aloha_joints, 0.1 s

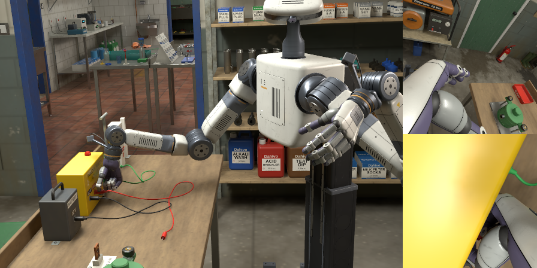R joints 33 17 0 74 20 -93 128, 658 -326 51, 59 50 -64, -37 -54 -76, 0, tips 15 37 105, 18 59 108, 7 46 63, -10 44 55, -22 42 51. L joints -33 48 90 136 79 -87 85, 323 493 426, 73 -44 -52, -46 -88 11, 96, tips 15 12 123, 21 -106 124, 4 -106 125, -13 -107 122, -28 -104 102. Torso joints 788. Base. Camera 949 1422 782, -36 -89 -29, -92 38 -4
[-0.571, 0.832, 1.564, 2.377, 1.384, -1.522, 1.484, 1.00, 0.015, 0.012, 0.123, 0.021, -0.106, 0.124, 0.004, -0.106, 0.125, -0.013, -0.107, 0.122, -0.028, -0.104, 0.102, 0.570, 0.292, 0.009, 1.286, 0.347, -1.623, 2.237, 0.00, 0.015, 0.037, 0.105, 0.018, 0.059, 0.108, 0.007, 0.046, 0.063, -0.010, 0.044, 0.055, -0.022, 0.042, 0.051, 0.788, 0.000, 0.000, 0.000]

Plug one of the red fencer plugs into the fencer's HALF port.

[-0.572, 0.837, 1.555, 2.378, 1.377, -1.518, 1.491, 1.00, 0.015, 0.012, 0.123, 0.021, -0.106, 0.124, 0.004, -0.106, 0.125, -0.013, -0.107, 0.122, -0.028, -0.104, 0.102, 0.614, 0.291, 0.008, 1.226, 0.343, -1.613, 2.237, 0.00, 0.021, 0.062, 0.087, 0.025, 0.031, 0.084, 0.007, 0.046, 0.063, -0.010, 0.044, 0.055, -0.022, 0.042, 0.051, 0.788, 0.000, 0.000, 0.000]
